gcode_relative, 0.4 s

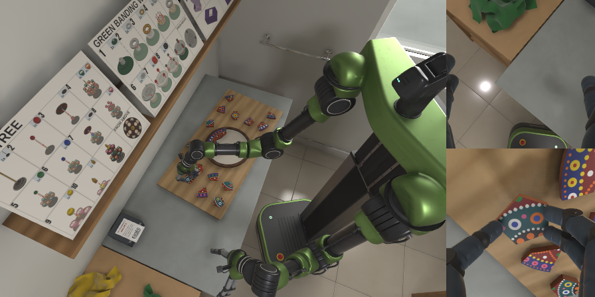R 664 -240 74, 0 -1 -100, -92 -38 1, 42, tips 0 -28 145, 12 31 147, -12 31 147. L 576 260 315, 57 4 -82, 7 -100 0, 126, tips 0 75 145, 12 -74 147, -12 -74 147. Base. Camera 579 374 1357, -8 -51 -86, -99 15 0

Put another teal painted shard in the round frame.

T1 G91 G1 X-67.3 Y-68.5 Z0.4 A0.2 B-0.2 C7.0 S26.6
